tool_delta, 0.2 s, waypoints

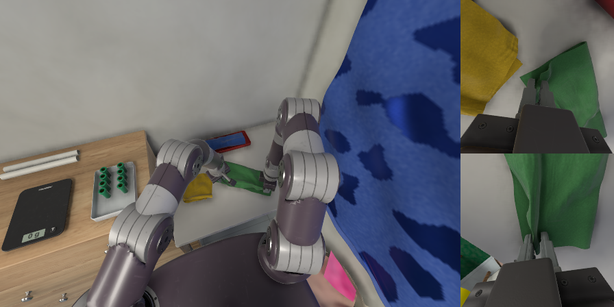R 169 802 420, 0 100 3, 21 -2 98, 15. L -45 800 473, 8 97 24, 80 -20 56, 10. Base. Head -20 52. Camera 823, 0 79 61, 100 0 0

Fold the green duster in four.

R500500498500500500511 L500501498500500500515 B500500500
